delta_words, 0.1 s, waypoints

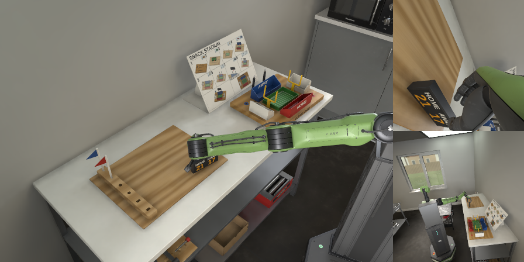R 29 970 995, 51 79 35, -57 1 82, 32, tips 15 23 124, 21 70 125, 4 70 125, -13 71 122. Base. Camera 1917, 0 65 76, 100 0 0

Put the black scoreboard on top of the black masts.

R left 1 down 19 near 1 tipaway 0 open 1t500500500i500500500m500500500r500500500 B500500500
